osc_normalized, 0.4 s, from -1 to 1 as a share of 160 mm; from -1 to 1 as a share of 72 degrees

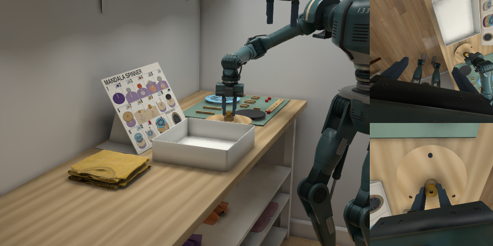R 475 -279 79, 0 -2 -100, -75 66 -1, 28. L 507 51 477, 0 0 -100, 0 -100 0, 110. Base. Camera 1766 1499 668, -50 -82 -28, -86 52 0

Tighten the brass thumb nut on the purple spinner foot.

[0.000, 0.000, 0.000, 0.001, -0.002, 0.002, 0.27, 0.000, 0.000, 0.000, 0.000, 0.000, 0.000, -1.00, 0.000, 0.000, 0.000]
